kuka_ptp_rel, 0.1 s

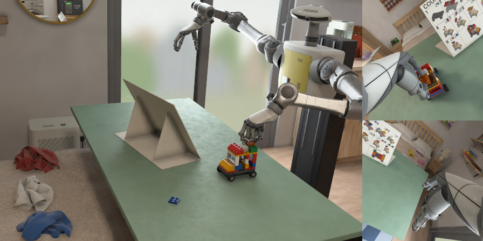R joints 62 105 -44 103 -82 69 -159, 511 -440 327, 0 0 -100, 100 0 0, 104, tips 9 -10 133, 25 112 135, 6 113 135, -11 113 131. L joints 29 79 -28 117 57 -62 50, 611 432 133, 7 -8 -99, -100 -5 -6, 14, tips 16 -30 122, 18 -70 124, 7 -49 68, -11 -46 60. Torso joints 638. Base. Camera 1457 1680 749, -38 -86 -34, -92 38 6

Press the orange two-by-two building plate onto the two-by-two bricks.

L: GRIP(0.0)
